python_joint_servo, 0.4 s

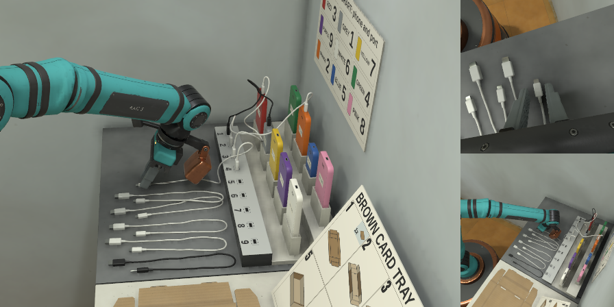R joints -6 14 104 19 82 38, 671 130 23, -36 28 -89, 62 79 0, 25. Base. Camera -73 -940 976, 57 60 -56, 74 -67 3
arm.servo_j([-0.097, 0.244, 1.823, 0.324, 1.436, 0.660])
arm.gripper.move(0.025)
base.move(0.000, 0.000, 0.000)

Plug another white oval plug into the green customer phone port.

arm.servo_j([-0.099, 0.246, 1.832, 0.325, 1.423, 0.658])
